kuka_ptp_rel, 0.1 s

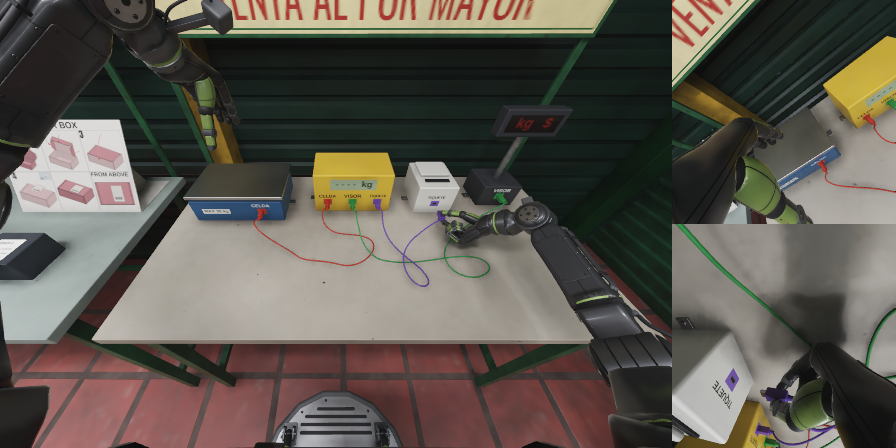R joints 34 48 -22 73 87 -65 131, 609 -337 857, 70 71 -11, -10 -5 -99, 2, tips 16 33 124, 16 57 125, 6 44 65, -10 42 58, -21 41 53. L joints 103 43 -66 91 73 -97 43, 545 221 1158, 0 0 -100, -100 0 0, 96, tips 15 12 123, 21 -106 124, 4 -106 125, -13 -107 122, -28 -104 102. Torso joints 372. Base. Camera 104 -1 1343, 70 0 -71, 0 -100 0

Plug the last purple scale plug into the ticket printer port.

R: PTP_REL {A1 1.73, A2 -1.30, A3 -0.51, A4 -2.81, A5 -0.39, A6 -0.28, A7 -1.32}
R: GRIP(0.4)
R: SET_thumb({thumb_x 0.0, thumb_y 1.3, thumb_z -0.5})
R: SET_ring({ring_x 0.1, ring_y 0.3, ring_z -1.1})
R: SET_little({little_x -0.4, little_y 1.0, little_z -0.7})
